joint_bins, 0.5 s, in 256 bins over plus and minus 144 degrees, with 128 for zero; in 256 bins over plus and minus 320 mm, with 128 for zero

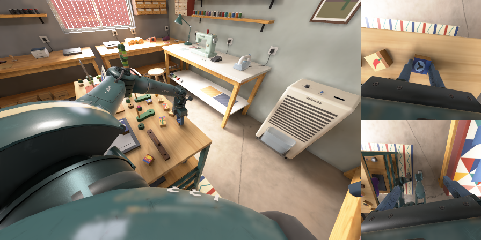R joints 114 57 -93 122 -70 97 -114, 356 -216 319, 0 0 -100, 0 -100 0, 110. L joints 82 50 -113 66 -82 61 -9, 521 409 22, 0 0 -100, -40 -91 0, 39. Torso joints 413. Base. Head 39 44. Camera 93 52 564, 56 46 -69, 64 -77 0

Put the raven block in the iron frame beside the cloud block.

128 128 128 128 128 128 128 255 132 131 129 132 127 132 129 67 128 128 128 128 128 128
